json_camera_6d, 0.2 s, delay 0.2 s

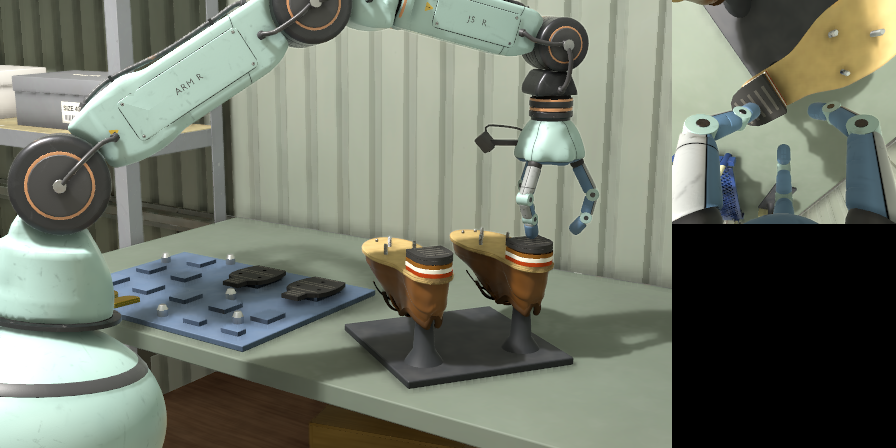R 298 -1 1401, 1 97 23, 65 -18 74, 63, tips 0 -39 146, 34 19 146, -34 19 146. Base. Camera 1295, -1 -97 -23
{"arm": {"position": [0.298, -0.001, 1.401], "rotation": [-0.756, -0.140, 0.639, 0.654, -0.177, 0.735], "gripper": 0.063, "thumb": [0.000, -0.039, 0.146], "index": [0.034, 0.019, 0.146], "middle": [-0.034, 0.019, 0.146]}, "base": [0.000, 0.000, 0.000]}

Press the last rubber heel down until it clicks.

{"arm": {"position": [0.298, 0.011, 1.404], "rotation": [-0.755, -0.141, 0.641, 0.656, -0.177, 0.734], "gripper": 0.063, "thumb": [0.000, -0.039, 0.146], "index": [0.034, 0.019, 0.146], "middle": [-0.034, 0.020, 0.146]}, "base": [0.000, 0.000, 0.000]}
